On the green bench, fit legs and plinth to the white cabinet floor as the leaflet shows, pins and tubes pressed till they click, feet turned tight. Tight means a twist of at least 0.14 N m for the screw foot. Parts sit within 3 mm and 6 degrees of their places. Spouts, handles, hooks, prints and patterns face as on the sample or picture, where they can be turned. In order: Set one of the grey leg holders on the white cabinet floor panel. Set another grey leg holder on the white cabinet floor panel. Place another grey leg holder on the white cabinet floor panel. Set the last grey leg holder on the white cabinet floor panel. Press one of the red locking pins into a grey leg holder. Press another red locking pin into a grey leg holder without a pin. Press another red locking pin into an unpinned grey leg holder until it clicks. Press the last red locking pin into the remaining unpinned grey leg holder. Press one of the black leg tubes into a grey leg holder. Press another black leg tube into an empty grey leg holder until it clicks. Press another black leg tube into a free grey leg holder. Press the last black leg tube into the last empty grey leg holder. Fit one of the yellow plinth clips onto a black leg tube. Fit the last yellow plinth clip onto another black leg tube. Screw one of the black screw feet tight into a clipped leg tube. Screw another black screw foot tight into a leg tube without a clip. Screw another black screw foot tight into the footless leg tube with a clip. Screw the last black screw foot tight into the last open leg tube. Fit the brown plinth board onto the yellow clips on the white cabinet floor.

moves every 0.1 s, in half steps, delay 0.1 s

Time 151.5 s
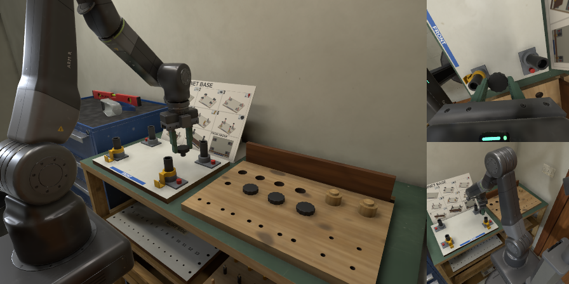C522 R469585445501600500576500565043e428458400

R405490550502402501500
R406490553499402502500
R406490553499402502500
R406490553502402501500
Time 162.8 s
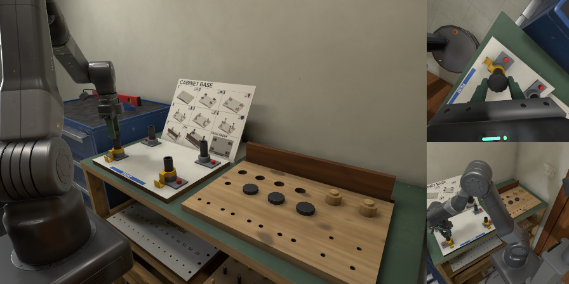C522 R404585481500600500506500600044e399462414

R502498497500606500500
R502498497500606500500
R502498497500608500500
R502498497500608500500
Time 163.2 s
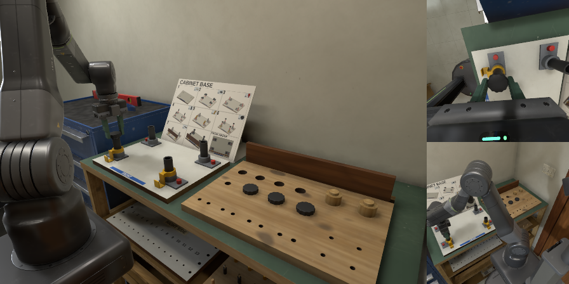C522 R404585481500600500570500572044e399462414

R502498497498606499500
R502498497498606499500
R501498496500608500500
R501498496501608498500
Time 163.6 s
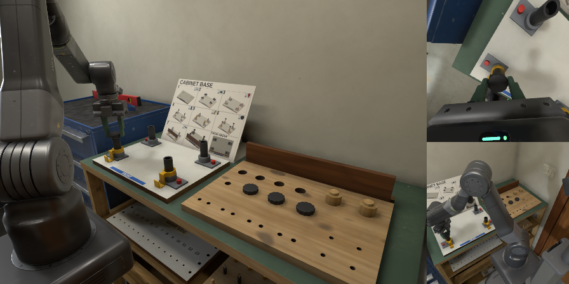C522 R404585481500600500600500498044e399463414

R502498497498608499500
R502498497500608500500
R502498497500606500500
R501498496498606499500
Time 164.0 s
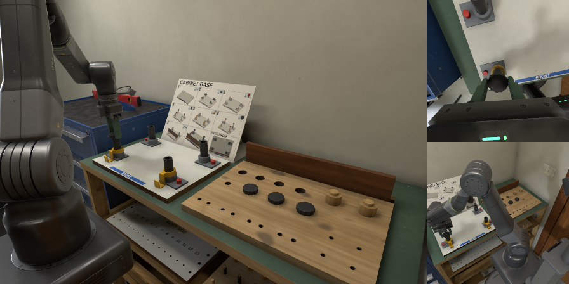C522 R404585481500600500559500419044e399462414

R501498498498608499500
R502498497500608500500
R502498497500608500500
R500498497498606499500
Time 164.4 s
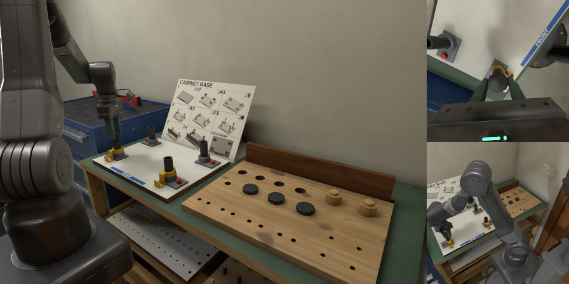C522 R404585481500600500491500400044e399463414

R500498497498606499500
R502498497500600500500
R502498497500562500500
R501498498500522500500
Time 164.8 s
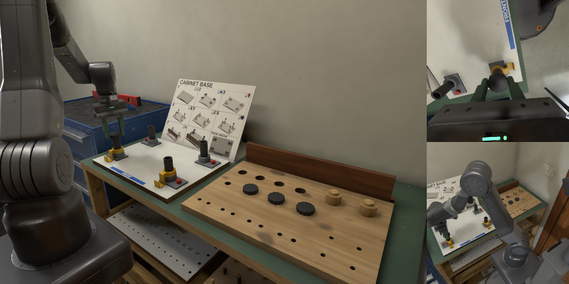C522 R404585481500600500422500437044e399463414

hold
hold
R502498497501500498508
hold
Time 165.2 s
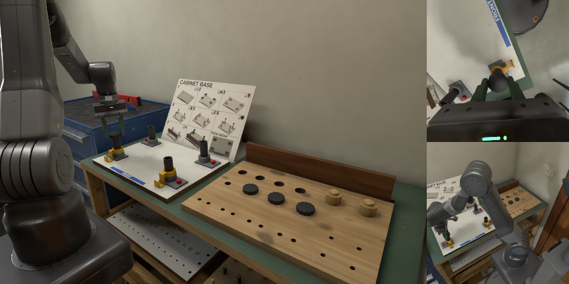C522 R404585481500600500412500453044e399463414

hold
hold
R501498498
hold
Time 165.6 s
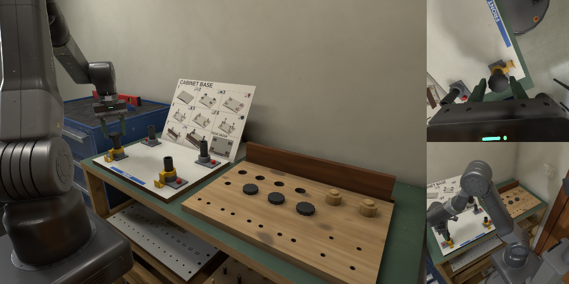C522 R404585481500600500412500453052e399462414

R498498499500492500500
R501498498500454500500
R501500498500414500500
R501500498500396500500
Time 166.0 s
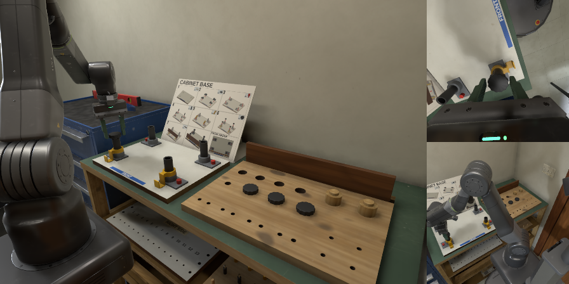C522 R404585481500600500420500440052e399462414

R500498497500394500500
R501498496500392500500
R502498497500392500500
R501498498500394500500
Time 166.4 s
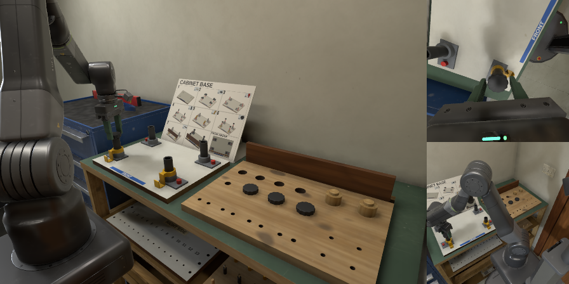C522 R404585481500600500487500401052e399462414

R501498498500394500500
R501500498500392500500
R501500498500392500500
R501498498500392500500
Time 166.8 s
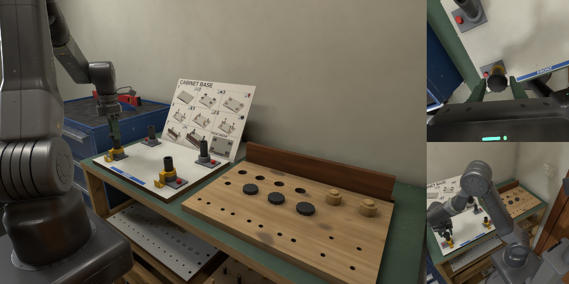C522 R404585481500600500564500423052e399463414

R500498497500394500500
R500498497500394500500
R502498497500392500500
R502498497500392500500
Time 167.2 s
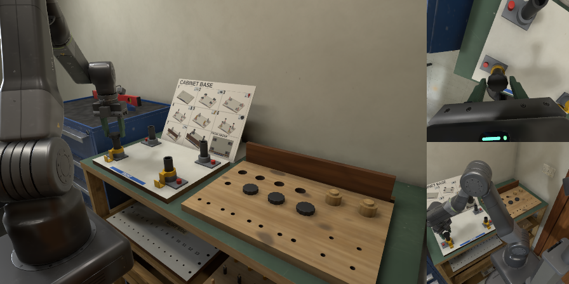C522 R404585481500600500600500493052e399463414

R501498498500394500500
R500500497500394500500
R500500497500392500500
R501498498500392500500
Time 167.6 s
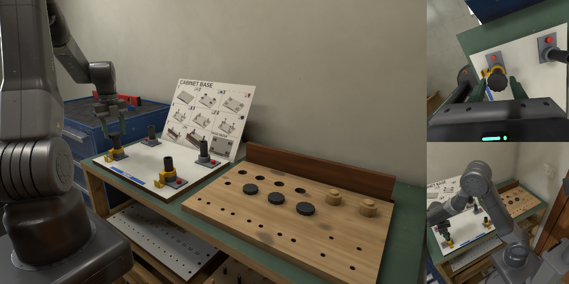C522 R404585481500600500573500568052e399463414

R501498498500392500500
R502498497502394501500
R502498497502394501500
R502498497501392498500
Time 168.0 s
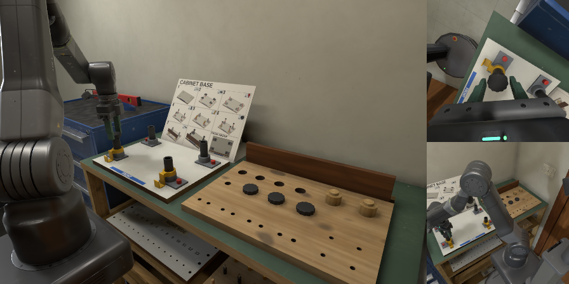C522 R404585481500600500500500600052e399463414

R501500498501392498500
R498500499500392500500
R501498498500394500500
R501498498500394500500
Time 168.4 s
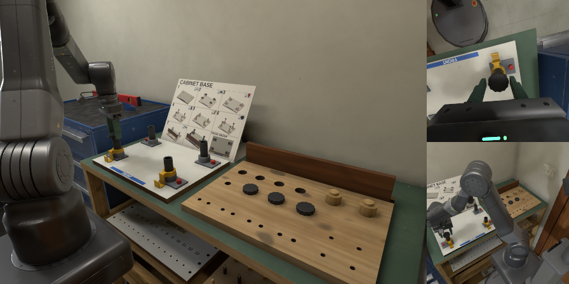C522 R404585481500600500427500568052e399463414

R502498497500400500500
R501498498500438500500
R500498497500478500500
hold
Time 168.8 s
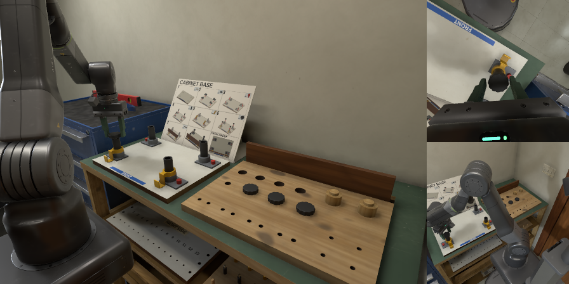C522 R404585481500600500401500510052e399463414

R501500498500502500489
hold
hold
R502498497
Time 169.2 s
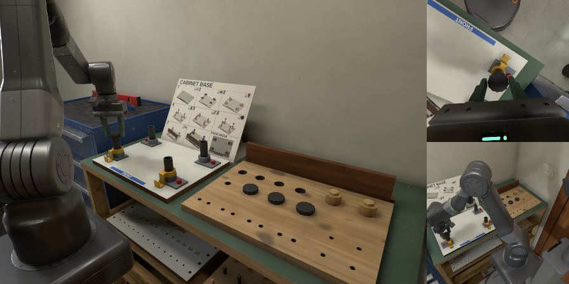C522 R404585481501600500400501507048e399463414

R502498497502506501500
R501498496502544501500
R500498497500586500500
R501498498500606500500
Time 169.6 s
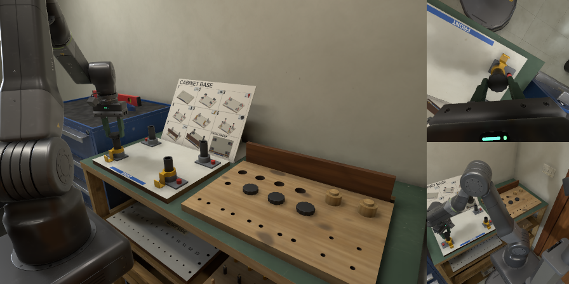C522 R404585481500600500402500521044e399463414

R501498498500608500500
R501498498500606500500
R501498498500608500500
R502498497500608500500
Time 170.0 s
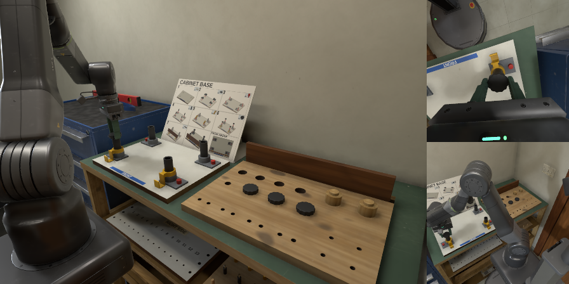C522 R404586481500600500447500585044e399463414

R502498497500608500500
R501498498500608500500
R501498498500606500500
R501498498501606498500
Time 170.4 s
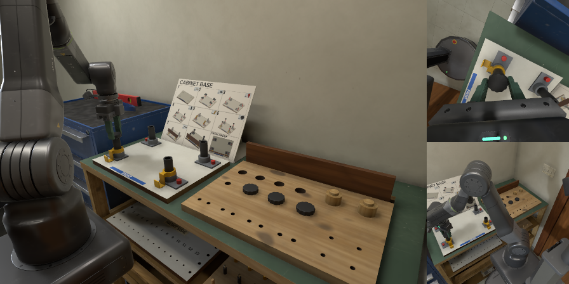C522 R404586481500600500526501596044e399463414

R501498498501608498500
R500498497500608500500
R502498497500608500500
R502498497500608500500
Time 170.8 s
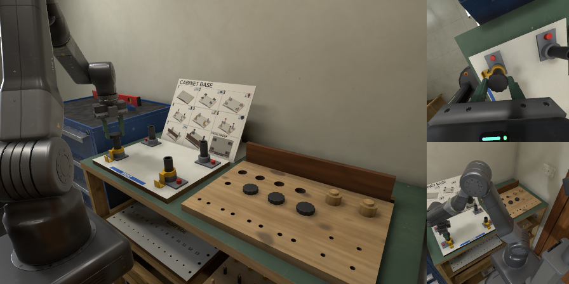C522 R404586481500600500588500547044e399463414

R501498498500606500500
R501498498500606500500
R502498497501608498500
R502498497501608498500
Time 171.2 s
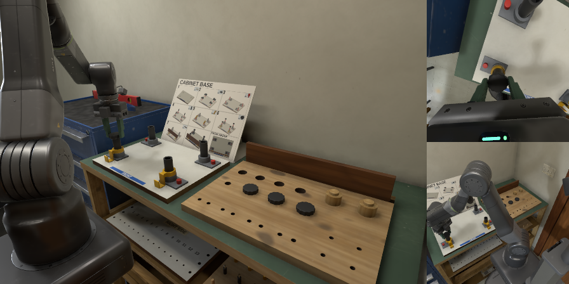C522 R404586481499600500595500468044e399463414

R500498497500608500500
R501498498500608500500
R502498497498606499500
R502498497500606500500
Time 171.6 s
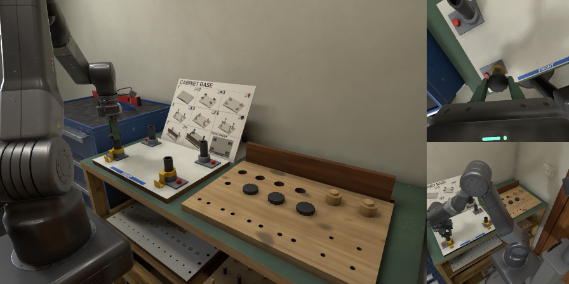C522 R404586481500600500541500409044e399463414

R501498496500608500500
R501498496500608500500
R501498498498608499500
R502498497498608499500
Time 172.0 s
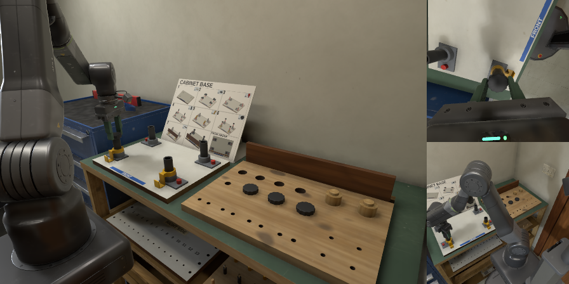C522 R404586481500600500471500404044e399463414

R501498496500600500500
R501498496500562500500
hold
R500498497500502500500
